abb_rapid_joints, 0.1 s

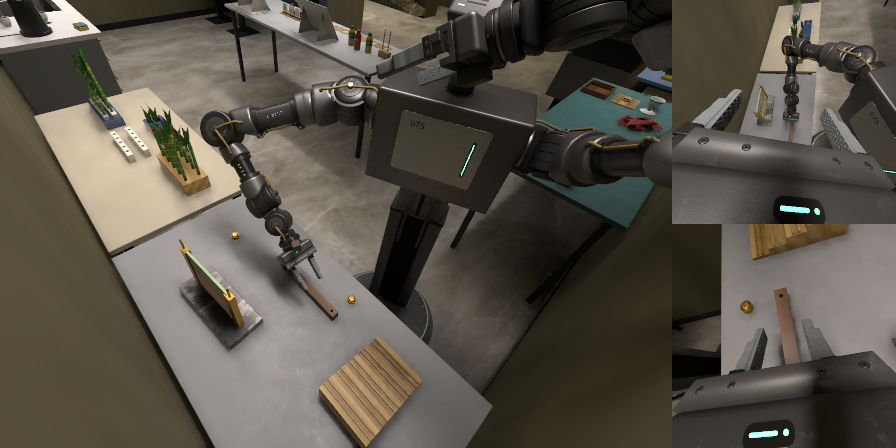R joints 64 63 -121 119 0 -8 -129, 381 -222 88, 28 69 -67, 92 -38 0, 50. L joints 125 19 -60 98 -57 37 -89, 363 -69 750, -10 -82 -57, -88 34 -33, 110. Torso joints 866. Base. Camera 857 29 944, -63 -25 -74, -42 91 6
T_ROB_R: MoveAbsJ [64.3,62.8,-121.1,118.7,-0.1,-7.6,-129.4], vmax, fine, tool0;
T_ROB_R: g_MoveTo 50.4;
T_ROB_L: MoveAbsJ [125.1,19.4,-60.4,97.7,-56.6,37.2,-89.4], vmax, fine, tool0;
T_ROB_L: g_MoveTo 110.0;
Set_torso [866.1];
Set_base [0.0,0.0,0.0];

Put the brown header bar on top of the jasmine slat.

T_ROB_R: MoveAbsJ [63.0,62.1,-121.1,117.4,0.9,-7.3,-130.1], vmax, fine, tool0;
